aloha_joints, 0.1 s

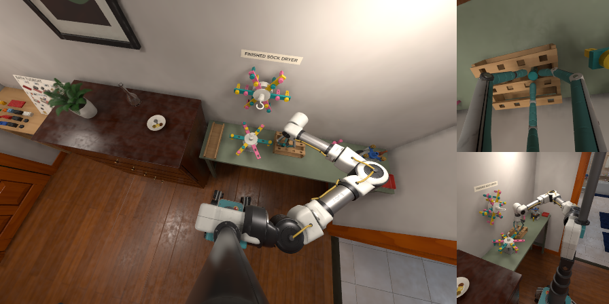R joints 101 52 -113 110 85 -77 11, 572 -288 876, 3 -10 -99, 68 73 -5, 28, tips 0 -21 199, 18 10 199, -18 10 200. Torso joints 352. Base. Camera 64 3 1851, 35 8 -93, 21 -98 -1
[1.763, 0.907, -1.979, 1.919, 1.476, -1.338, 0.191, 0.16, 0.000, -0.021, 0.199, 0.018, 0.010, 0.199, -0.018, 0.010, 0.200, 0.352, 0.000, 0.000, 0.000]

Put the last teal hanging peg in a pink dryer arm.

[1.749, 0.904, -1.981, 1.915, 1.466, -1.328, 0.194, 0.12, 0.000, -0.016, 0.199, 0.014, 0.008, 0.199, -0.014, 0.007, 0.200, 0.352, 0.000, 0.000, 0.000]
